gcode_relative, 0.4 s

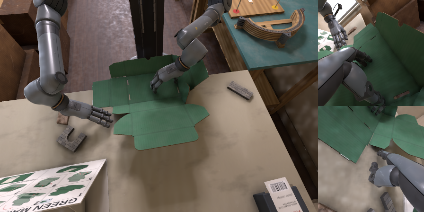R 631 -381 812, 14 -16 -98, 17 98 -14, 50, tips 35 81 93, 33 143 97, 6 153 101, -22 144 97. L 516 -15 817, 0 -2 -100, -7 100 -3, 93, tips 17 7 123, 29 -102 125, 6 -103 125, -18 -103 121. Base. Camera 986 -140 1520, -45 9 -89, 19 98 1

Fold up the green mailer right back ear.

T1 G91 G1 X-7.6 Y31.1 Z10.8 A-0.4 B4.6 C-2.5 S50.2
T2 G91 G1 X0.0 Y0.0 Z0.0 A0.0 B0.0 C0.0 S92.4
